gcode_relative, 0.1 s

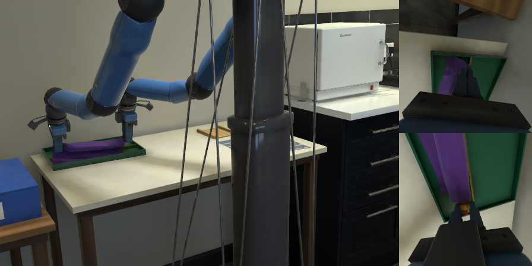R 648 -54 64, 24 -6 -97, 94 -22 24, 21. L 714 210 67, 39 -10 -92, 89 -23 40, 6. Base. Camera -949 907 568, 74 -62 -26, -65 -76 -4

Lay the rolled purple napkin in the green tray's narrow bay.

T1 G91 G1 X-0.6 Y0.4 Z-3.7 A0.0 B0.0 C0.0 S0.0
T2 G91 G1 X-1.4 Y1.0 Z-3.5 A0.0 B0.0 C0.0 S3.3
